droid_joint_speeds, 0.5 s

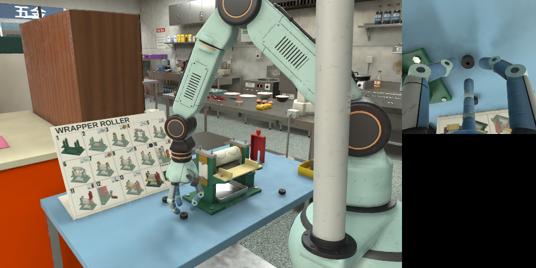R joints -26 36 117 -5 23 -16, 379 194 44, 0 0 -100, 69 72 0, 38, tips 0 -27 147, 23 13 147, -24 13 147. Torso joints 310. Base. Camera -285 672 501, 74 -61 -27, -64 -77 0

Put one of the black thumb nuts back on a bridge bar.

[0.00, 0.06, -0.01, -0.02, -0.05, 0.02, 0.73, 0.000, 0.000, 0.000, 0.000, 0.000, 0.000, 0.000, 0.000, 0.000, 0.000, 0.000, 0.000, 0.000]
